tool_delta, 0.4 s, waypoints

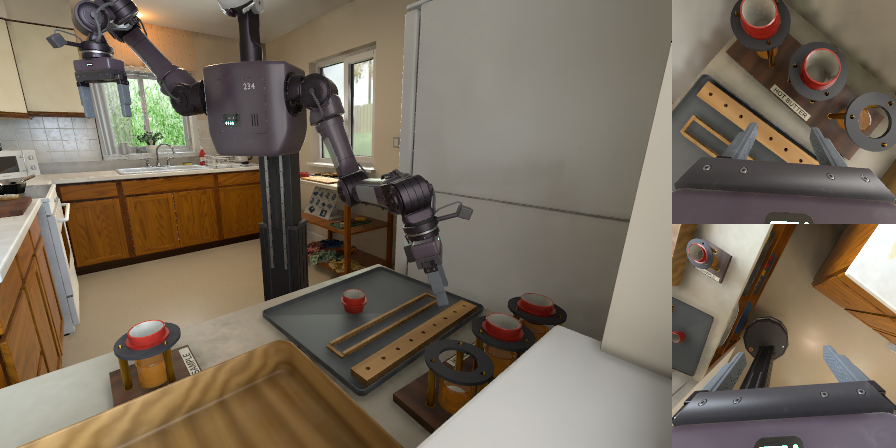R -578 -62 876, 0 100 0, -96 0 27, 110. L 217 310 619, 34 94 -11, -30 0 -95, 75. Base. Camera 452, 0 26 97, 100 1 0

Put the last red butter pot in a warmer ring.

R500500500500500500500 L365436478498495507500 B500500500
